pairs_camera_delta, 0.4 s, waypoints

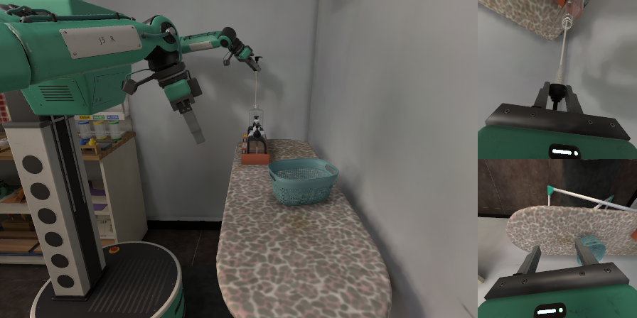R -94 -59 636, 34 85 39, -21 -34 92, 71. L 89 -451 1402, 68 54 49, -37 -32 87, 31. Base. Camera 1170, -1 -94 -35

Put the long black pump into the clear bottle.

R: position x=+0 y=+0 z=+0 rotation rx=+0.1 ry=+0.0 rz=+0.0 | L: position x=+0 y=+113 z=+42 grip=-9 | base forward=+0 left=+0 turn_left=+0.0
